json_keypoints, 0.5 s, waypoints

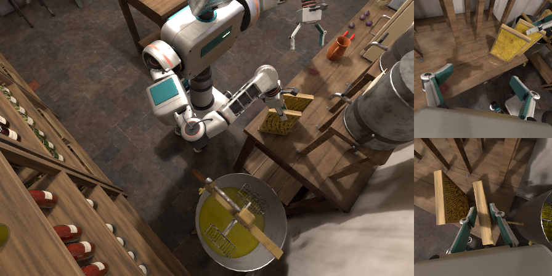R 590 -5 617, 45 30 -84, 56 -83 0, 39. L 459 357 672, 58 -41 -70, -58 -82 0, 144. Camera 665 -613 1446, -27 29 -92, 72 69 0
{"right": {"points": [536.1, -41.7, 717.4, 573.9, 19.1, 616.7, 606.8, -29.4, 616.8]}, "left": {"points": [389.8, 406.6, 756.2, 411.9, 290.3, 671.8, 506.5, 424.3, 671.3]}}

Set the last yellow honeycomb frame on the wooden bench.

{"right": {"points": [527.6, -46.9, 731.6, 560.2, 21.7, 630.9, 604.0, -42.7, 631.3]}, "left": {"points": [389.8, 406.4, 757.0, 412.0, 290.1, 672.7, 506.6, 424.1, 672.3]}}
